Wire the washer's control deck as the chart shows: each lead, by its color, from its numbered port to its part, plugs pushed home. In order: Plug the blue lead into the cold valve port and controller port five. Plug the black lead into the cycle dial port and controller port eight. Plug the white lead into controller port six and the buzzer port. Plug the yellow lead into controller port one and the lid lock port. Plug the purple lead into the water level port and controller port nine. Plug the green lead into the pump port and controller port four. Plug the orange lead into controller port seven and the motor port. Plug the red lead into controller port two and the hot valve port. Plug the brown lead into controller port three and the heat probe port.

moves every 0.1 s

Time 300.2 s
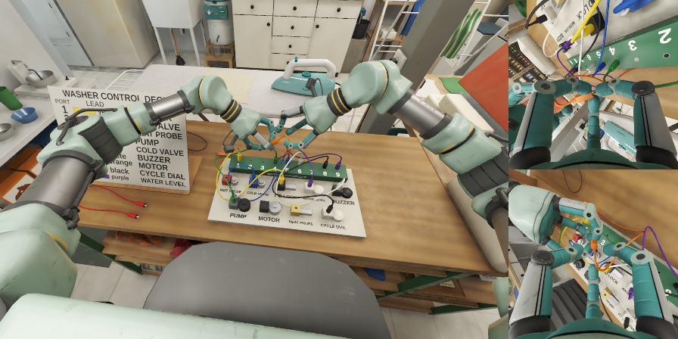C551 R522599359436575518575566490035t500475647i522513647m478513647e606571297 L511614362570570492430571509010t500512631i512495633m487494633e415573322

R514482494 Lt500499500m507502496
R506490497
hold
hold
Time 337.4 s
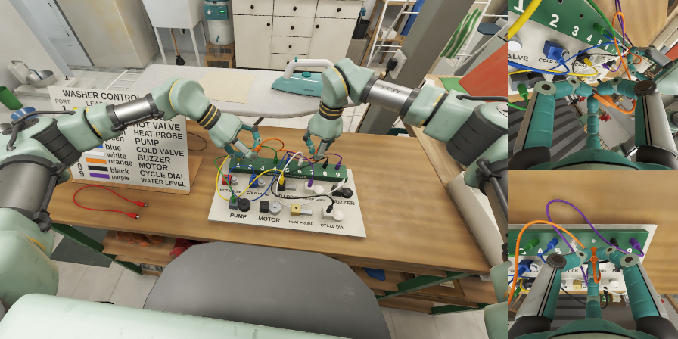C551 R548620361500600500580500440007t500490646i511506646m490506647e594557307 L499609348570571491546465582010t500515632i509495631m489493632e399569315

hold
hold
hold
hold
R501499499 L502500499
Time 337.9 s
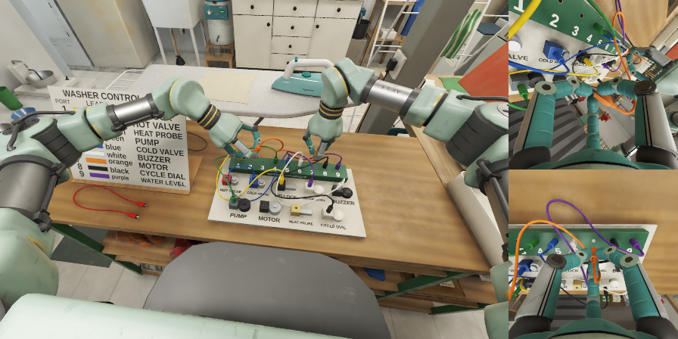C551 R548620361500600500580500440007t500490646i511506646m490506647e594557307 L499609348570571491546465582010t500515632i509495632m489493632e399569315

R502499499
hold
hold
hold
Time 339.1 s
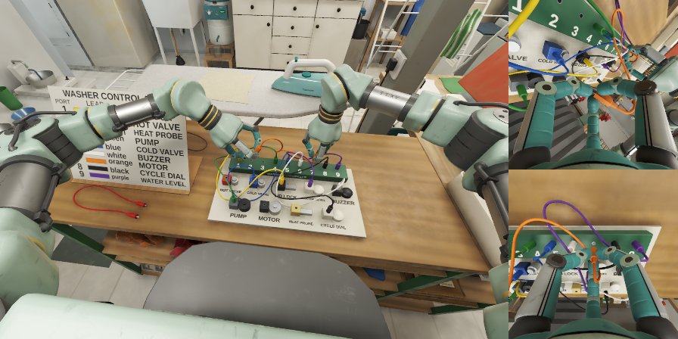C551 R548625361499600501580501440007t500490646i511506646m490506647e594559306 L500609348570571491546465582010t500515632i509495631m488493632e399570315

R499519499
R500517499
R501514499
R500513498
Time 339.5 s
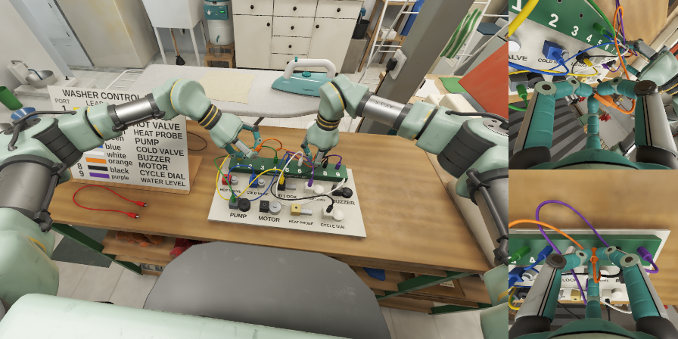C551 R548629361498600502580502440007t500490646i511506646m490506646e594564306 L500609348570571491546465582010t500515632i509495631m488493631e399570315

R500512499
R501511499
R501508499
L501499499
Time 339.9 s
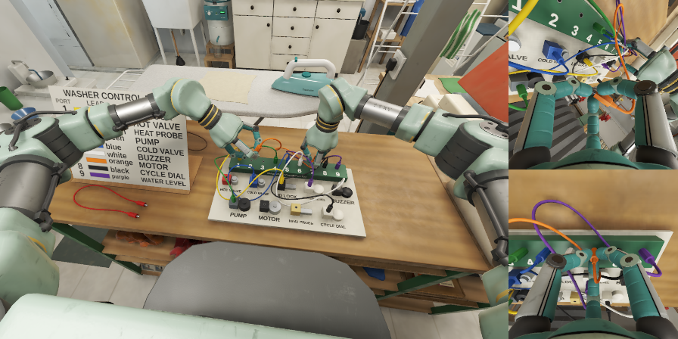C551 R548631361498600502580502440007t500490646i511506646m490507646e594565307 L500609349570571491546465582010t500515632i509495631m488493631e400570316

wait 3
R500506499t500522486i471483477m528483477
R500505499t500510493i484491489m515490489
R500504499t500494499i501500498m498500498
R500502499t500489501i508504501m492504501
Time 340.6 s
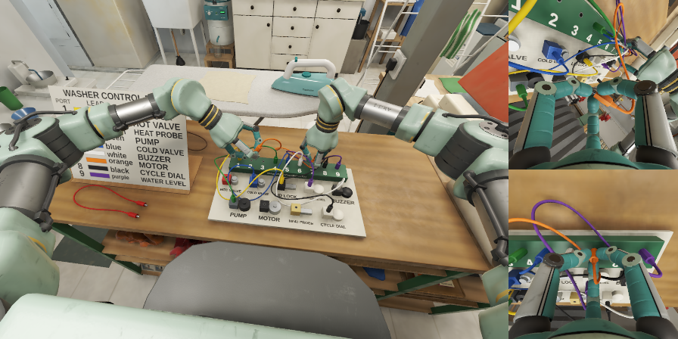C551 R548631361499600502580502440011t500487645i512507645m488507645e594565307 L500609349570571491546465582010t500515632i509495631m488493631e400570316

Rt500488502i509505501m491505501
R500498498i508504501m491505501
R500495497t500498500i503502500
R501492497m495502501
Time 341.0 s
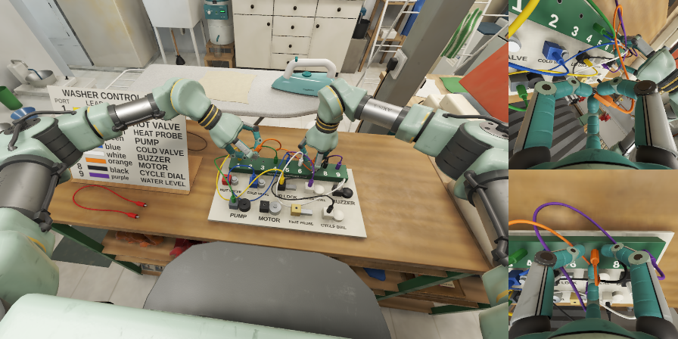C551 R548631361499600501580502440029t500478647i520511646m480511646e594565306 L500609348570571491546465582010t500515632i509495631m488493631e399570315

R501485498i499500500
R501476499t500497500i502501500m495503501 Lt500495496i500501500m506507495
R499462498500499501500i503502500
R496451497501498503500
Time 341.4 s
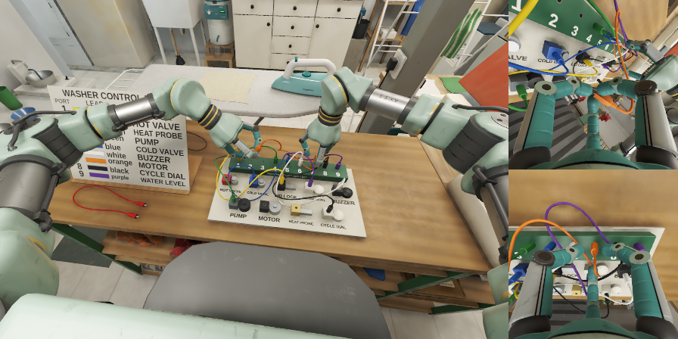C551 R547623360498600501580502440036t500475647i521512646m475514647e595560306 L500609348570571491546465582010t500515631i509495631m489493631e399569315

R486444492502493510500i501501500m500501500
R475443486504487518500
R460448479507480529500m503499500
R450453474510475536500e523524484
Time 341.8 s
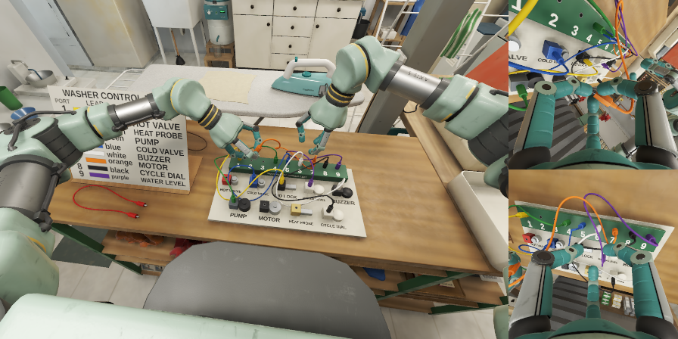C551 R537605356476597505586524455036t500475647i522513646m476514647e600554304 L500609348570571491546465582010t500515631i510495631m489493631e399570315

R445458471514473540500e520540483
R446462472517475539500e514546484
R456469477516480532500e508541487
R467478483512486524500e503531491
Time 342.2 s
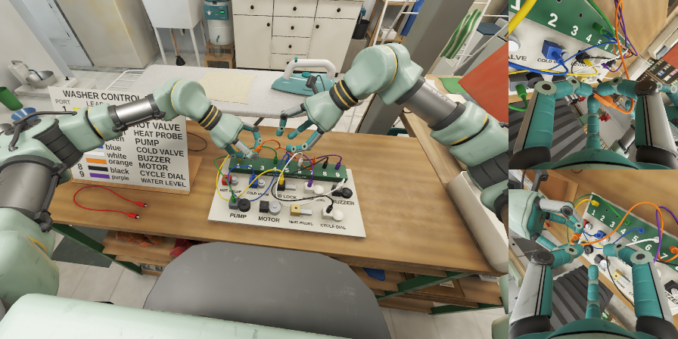C551 R519593348437577508576563486035t500475647i522513646m478513647e606567298 L500609348570571491546465582010t500515631i510495631m489493631e399570315

R481487490507493514500
R491494495503497507500
hold
hold
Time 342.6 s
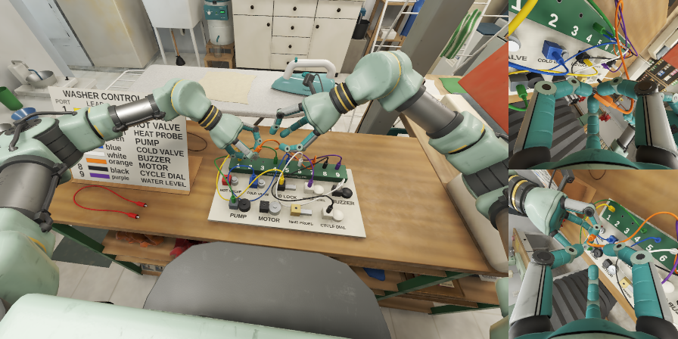C551 R516591346430571508571570492035t500475647i522513646m478513647e606572297 L500609348570571491546465582010t500515631i510495631m489493631e399570315

hold
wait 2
R493497499500500496500
R484495500500500492500
R470493501499501485500
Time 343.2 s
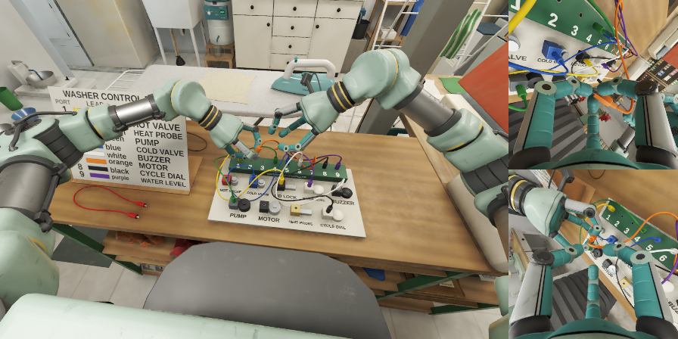C551 R514590347432573508573568492035t500475647i522513646m478513647e604570299 L500609348570571491546465582010t500515631i510495631m489493631e399570315

R460494502498502480500
R460501502498502480500
R467509502499501483500
R485517500500501490500
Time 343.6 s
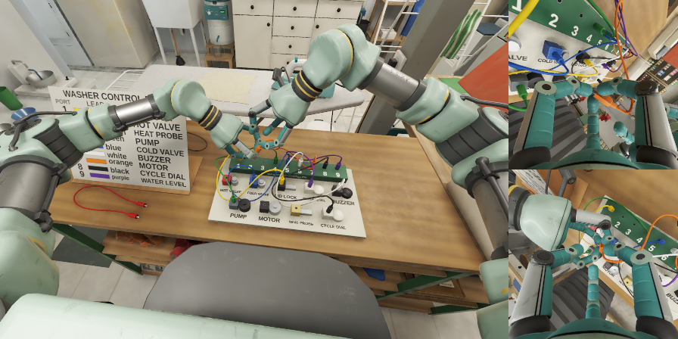C551 R502591348450586507585551489035t500475647i522513646m478513647e591559308 L500609348570571491546465582010t500515631i510495631m489493631e400570315

R500521498t500503500i497498500m503498499
R510521498t500505498i494496498m507496497
R511520498t500503500i498499500m503498500
R505516499t500504501i497498501m503498501
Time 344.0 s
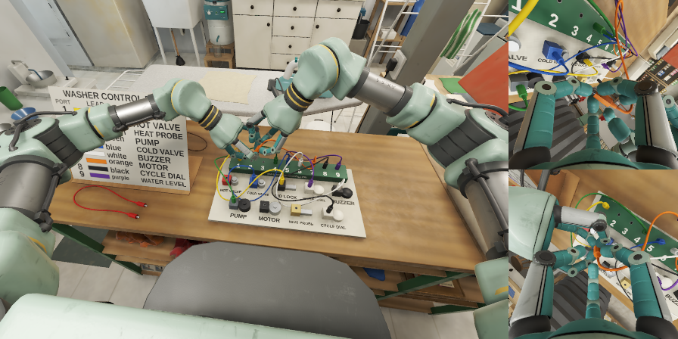C551 R503598348453588508587547488026t500479646i518510646m482510645e590562308 L500609348570571491546465582010t500515631i510495631m489493631e399570315

R499513499i498499501m502499501
R496508499t500505500i496498500m504498500
R496505499t500506500i495497500m505497500
Rt500506500
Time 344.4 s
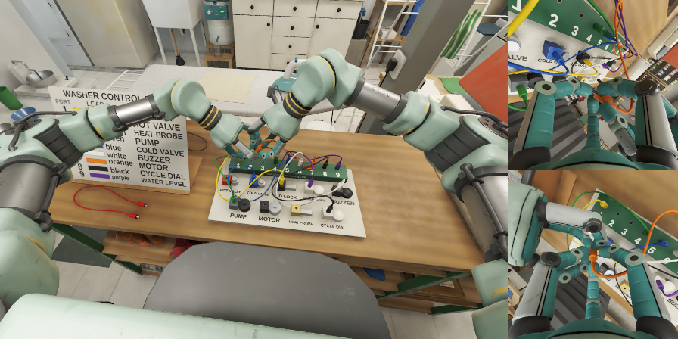C551 R502602348453588508587547489018t500484647i515509647m485509647e590564308 L500609348570571491546465582010t500515631i510495631m489493631e400570315

Rt500505500i496497500m504497500
Rt500500499i495497500m505496500
Ri495496499m505496499
Ri497497499m501498499
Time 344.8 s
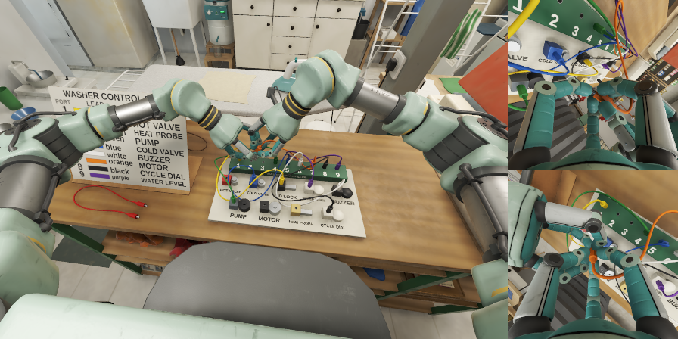C551 R502602348453588508587547489012t500485647i511508648m489507648e589564308 L500610348570571491546465582010t500515631i510495631m489493631e399570315

Rt500513495i488492492m512492492 Lt500495498i498500500
Rt500522489i477485483m523485483
Rt500528484i470481474m530481474
hold
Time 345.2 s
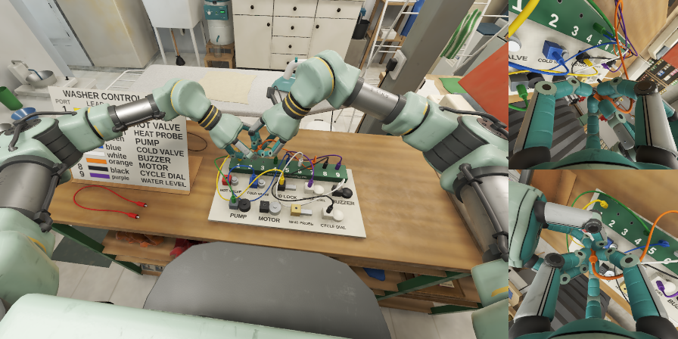C551 R502602348453588508587547489007t500488646i509508646m491507646e589564308 L500609348570571491546465582010t500515632i509495632m489493632e399570315

Rt500525484i471480474
hold
hold
Rt500513493i484489489m516489489
Rt500501500i499500500m501500500
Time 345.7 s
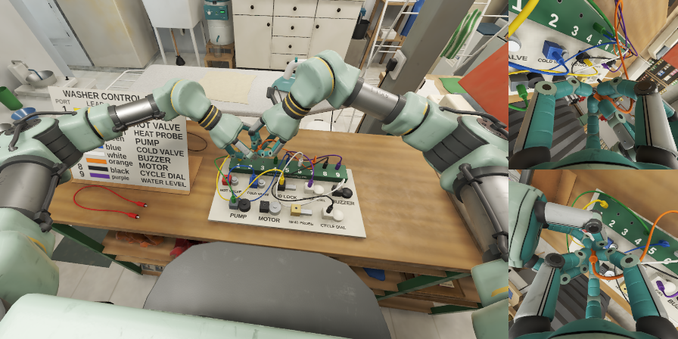C551 R502602348453588508587547489008t500488646i509508646m491507646e589564308 L500609348570571491546465582010t500515632i509495632m489493632e399570315

Rt500499500i501501500m499501500
Rt500498500i502501500m498501500
Rt500497499i503501499m497501499
Rt500492499i507503499m493503499
Rt500490500i510504500m488505500
